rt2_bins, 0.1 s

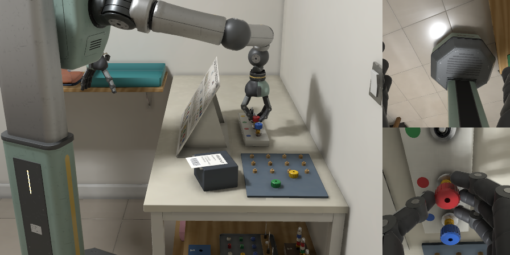R 480 -541 80, 0 0 -100, 44 -90 0, 25, tips 0 -21 145, 23 14 145, 0 22 147, -23 15 145. L 454 170 112, 0 0 -100, 0 -100 0, 126, tips 0 76 145, 23 -74 147, 0 -74 147, -23 -74 147. Base. Camera -1171 -1075 721, 83 41 -37, 44 -90 -1

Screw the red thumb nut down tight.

0 128 128 128 127 128 126 235 128 125 129 128 128 128 128 131 128 128 128 128 128 128 128 128 128 128 0 128 128 128 128 128 128 128 128 128 128 128 128 128 128 128
